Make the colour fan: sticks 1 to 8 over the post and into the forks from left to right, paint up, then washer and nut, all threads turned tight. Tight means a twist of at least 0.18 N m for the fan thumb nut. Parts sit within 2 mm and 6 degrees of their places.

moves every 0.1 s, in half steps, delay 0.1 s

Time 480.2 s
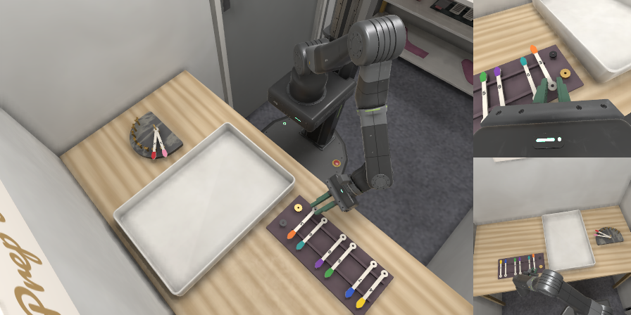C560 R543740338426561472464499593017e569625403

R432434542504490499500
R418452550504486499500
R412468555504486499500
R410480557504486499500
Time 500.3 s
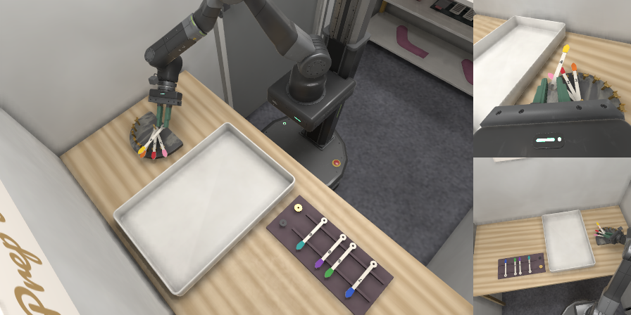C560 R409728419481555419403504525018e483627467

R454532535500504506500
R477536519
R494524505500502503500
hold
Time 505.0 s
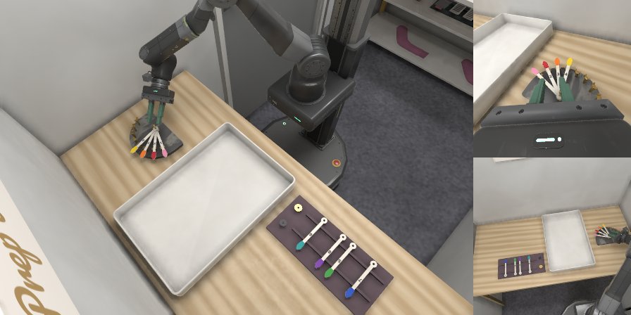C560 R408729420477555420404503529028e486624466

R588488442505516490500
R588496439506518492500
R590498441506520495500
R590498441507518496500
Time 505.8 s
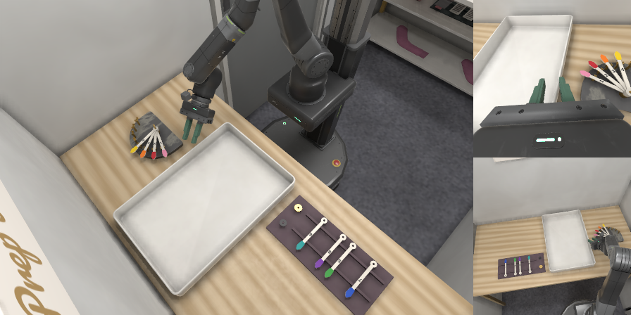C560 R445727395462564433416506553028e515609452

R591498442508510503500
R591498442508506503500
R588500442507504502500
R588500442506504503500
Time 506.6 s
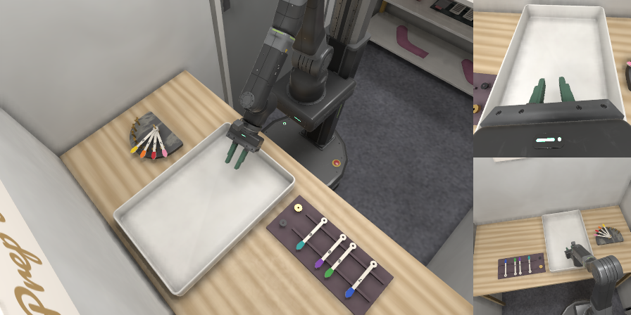C560 R483727369452568444421495561028e537605441

R588500442501504510500
R588498442501506510500
R590498441501508507500
R588500442500510506500
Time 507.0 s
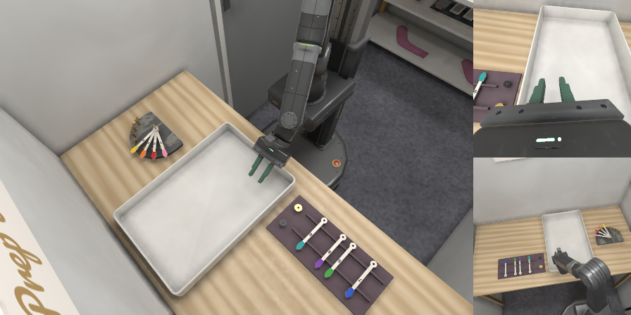C560 R502727356445565447424488564028e546607432

R587498443500510506500
R587498443500512506500
R587498443498514507500
R587500443496514507500
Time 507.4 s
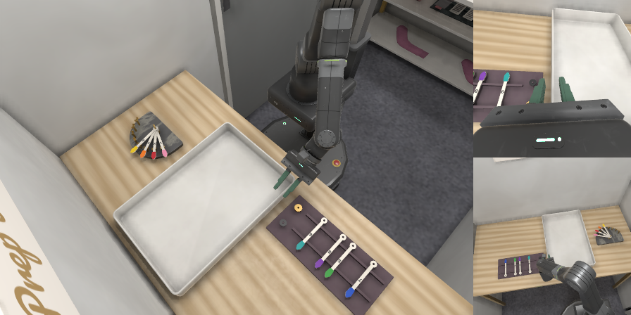C560 R521727343438562452431485571028e556612421

R587498443493516507500
R584498443491518505500
R585498445491522505500
R585500445490524504500
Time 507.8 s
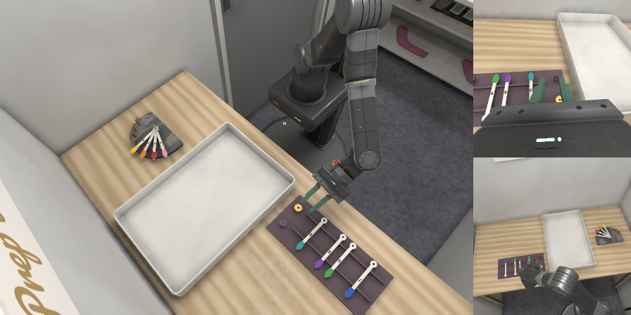C560 R540727330429557458442485580028e567620409

R587506443487524501500
R585512445487524498500
R584522446487522498500
R580534447487518498500
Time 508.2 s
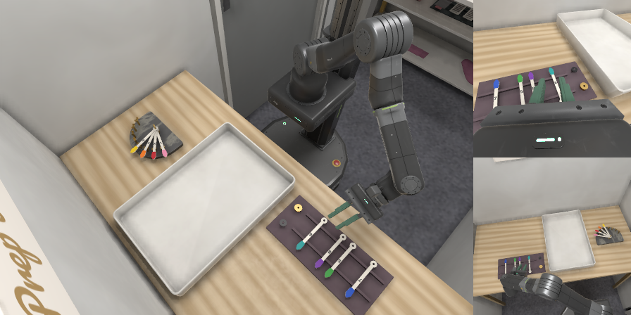C560 R559729318422553468458492590028e579633397

R566550457489512497500
R548560469492506497500
R526558484494502497500
R509548495
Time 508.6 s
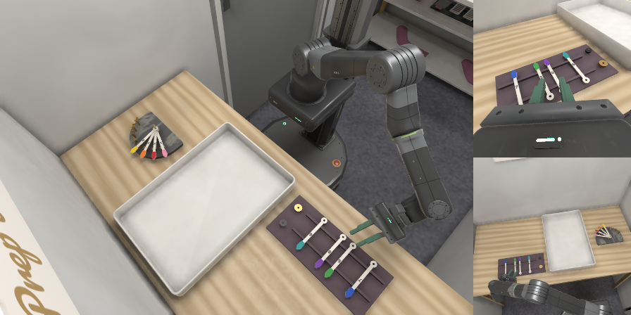C560 R572740309420553471465499594028e587647388

R500526500
hold
R500500503
hold
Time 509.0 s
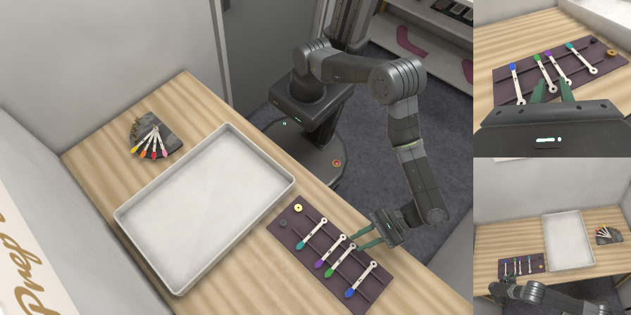C560 R572745309420553470465500594028e587649387

hold
hold
R497498503
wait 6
R499512501
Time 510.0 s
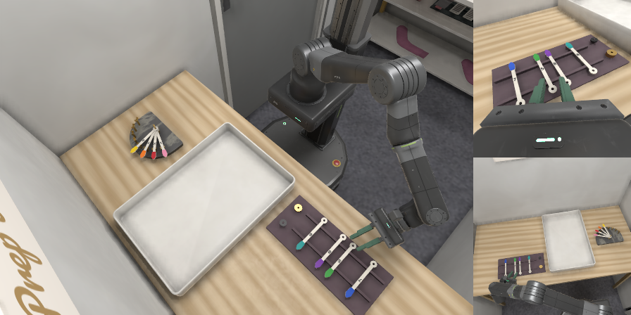C560 R572745309420553470465500594028e587649387

R497524500
R496526498
R497518500
hold
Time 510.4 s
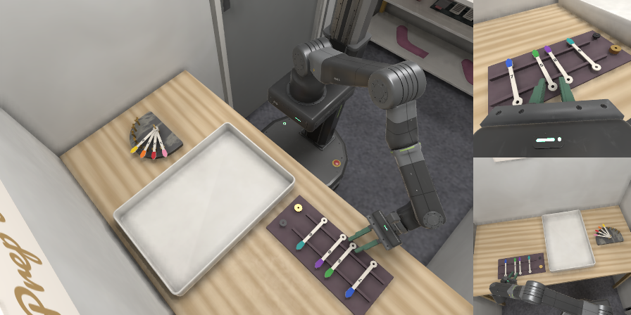C560 R571750308420553470465500594028e588652385

hold
R499498501500500500472
hold
hold
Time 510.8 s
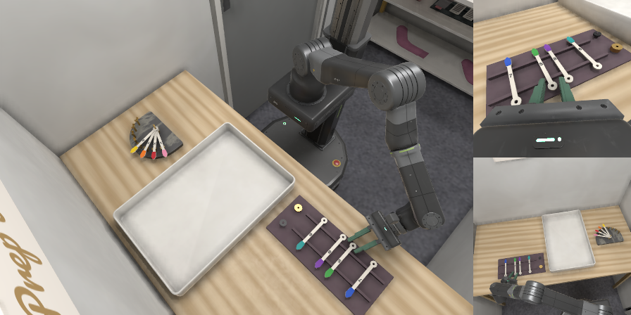C560 R571751308420553470465500594018e588652385

hold
R500498503
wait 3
R497468503
R491436508
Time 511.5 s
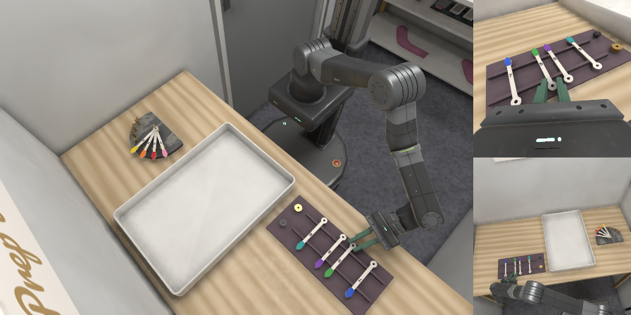C560 R571749308420553470465500594018e587651386

R472416520501500504500
R452418534504498507500
R433432546505496509500
R420450555505494511500
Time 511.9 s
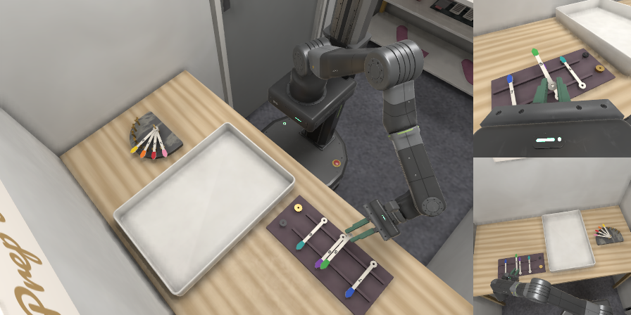C560 R562732315419550470463496593018e581637394

R412470561505492511500
R410480562505492509500
R410488562505492506500
R410494562505492506500
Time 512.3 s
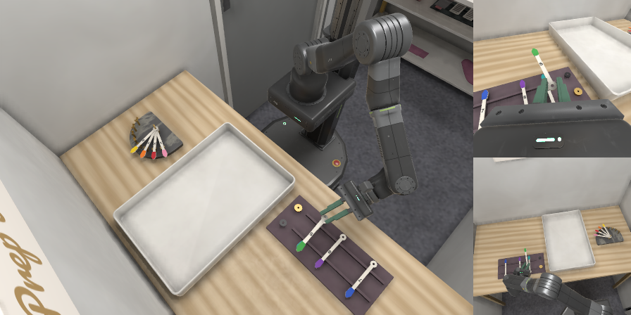C560 R543727328418546467458490590018e572626403

R409498564505494506500
R409498564504494504500
R410498562504496502500
R412498564503498500500
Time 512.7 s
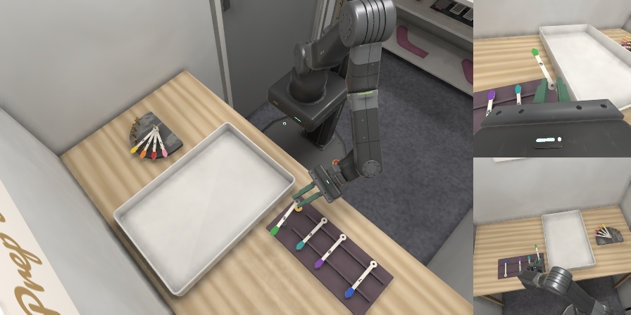C560 R523727341418545464454485587018e563619409

R410498565503498500500
R409498564
R409498564501502499500
R410498562502504496500
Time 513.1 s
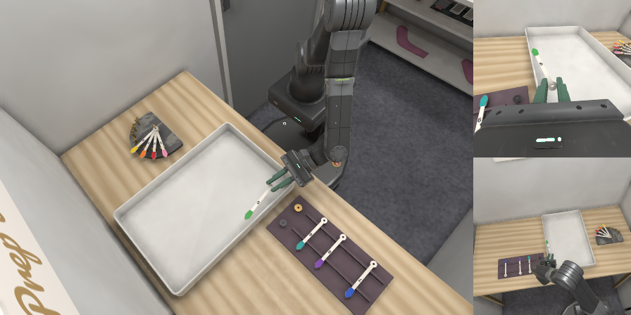C560 R504727354419546464453484587018e553615416

R410500565500504494500
R410500565499504496500
R409498564499506496500
R409498564499508496500
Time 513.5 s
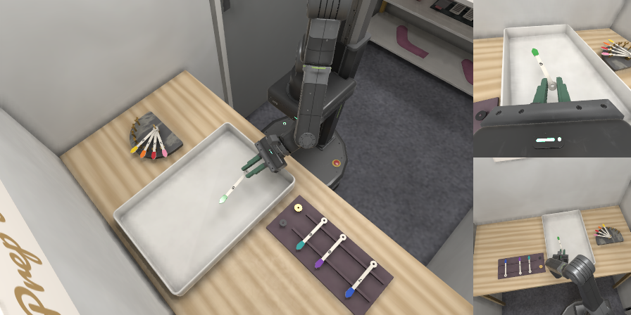C560 R484727368420549467455487588018e542612423

R410498565499508496500
R410498565496510496500
R409498564496510496500
R409498564496510496500
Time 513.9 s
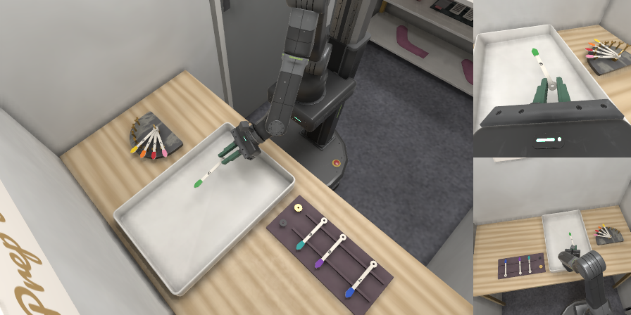C560 R464727382420552471460490591018e532610430

R410498565496510496500
R412498564496510496500
R412500564497510497500
R410500562496508498500
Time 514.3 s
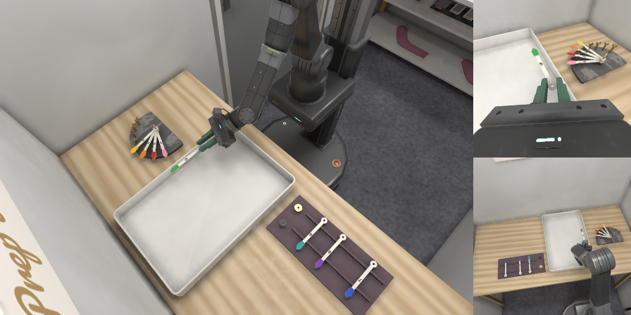C560 R445727395419554475467494594018e523610436

R410498562496508498500
R412498564496508498500
R412498564496508498500
R412498564497508497500
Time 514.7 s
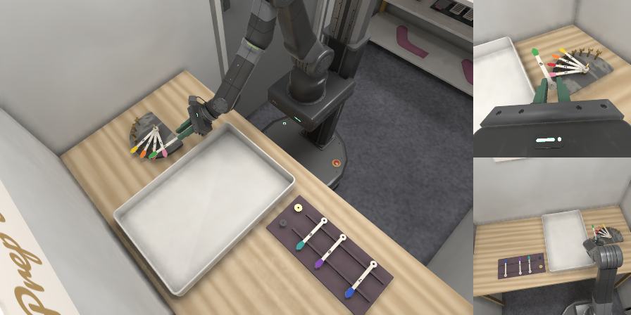C560 R425728409419554477472498596018e513613441

R412500564497508500500
R412504564499508501500
R419514557497510503500
R431524549497510503500
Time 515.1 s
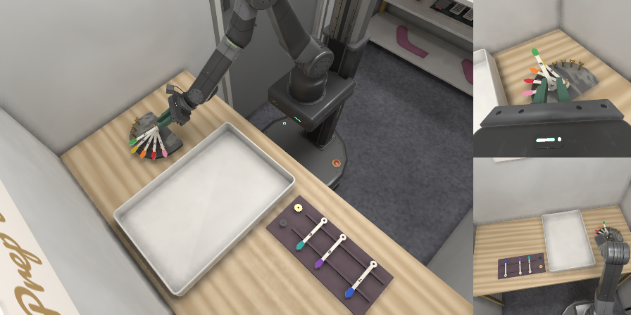C560 R406729422418554481478500597018e502617445

R456532533
R480534516500504503500
R496522507
R501508501
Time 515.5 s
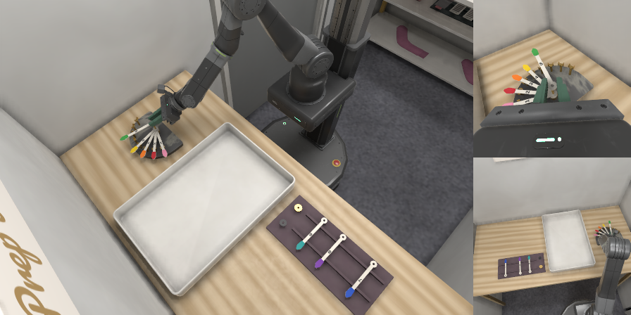C560 R399736427417553484481500598018e494623444

hold
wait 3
R504498499
hold
hold
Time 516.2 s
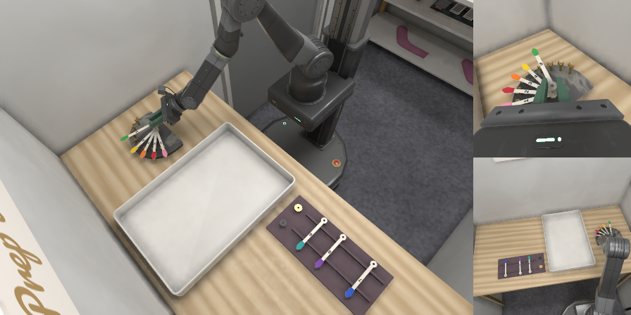C560 R399736427417553484481500598018e494623443

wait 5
R503500500
R503502500
R501506499
R501508499
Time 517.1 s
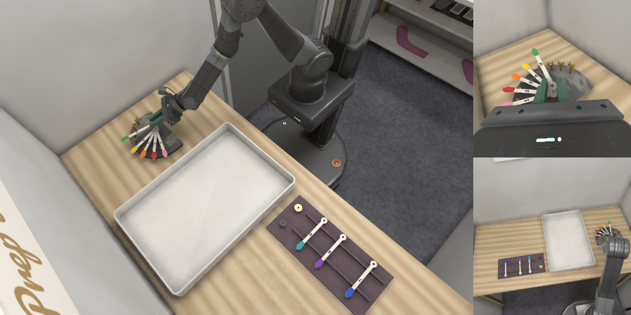C560 R399737427417553484481500598018e493623443

R503510500
R503510500
R503510500
R501510501
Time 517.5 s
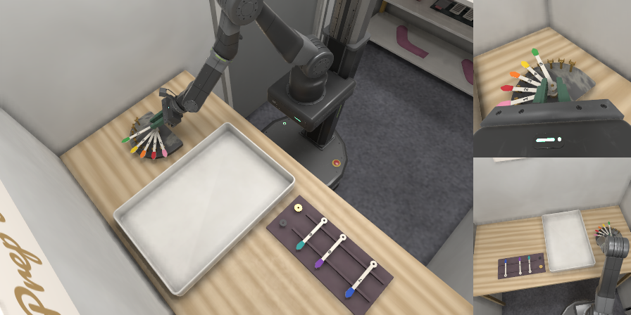C560 R399739426417553484481500598018e491625442

R501510501
R501510501
R503508500
R503508500
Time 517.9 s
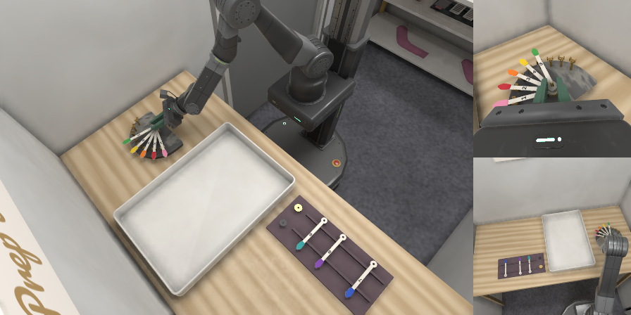C560 R399742426417553484481500598018e490627441

R503508500
hold
hold
R503500500500500500510
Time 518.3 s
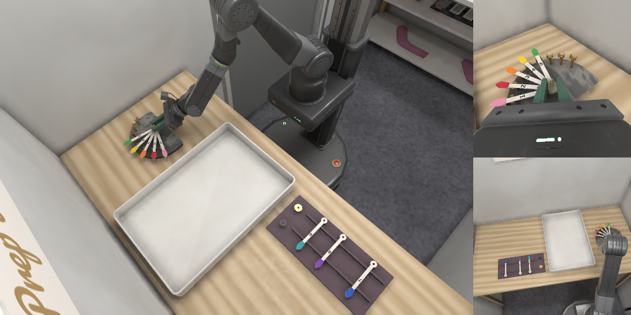C560 R400743426417553484481500598018e489628440

hold
hold
hold
hold
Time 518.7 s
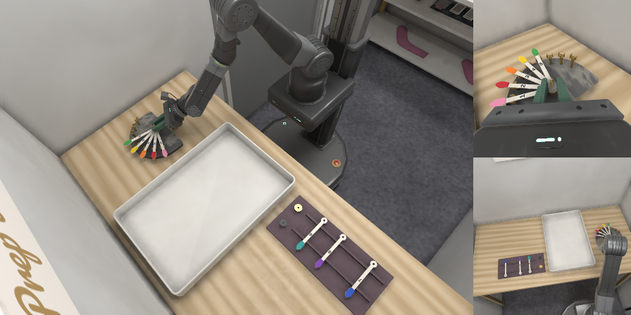C560 R400743426417553484481500598028e489628440

hold
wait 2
R501466501
R506436497
R529424484500498500500
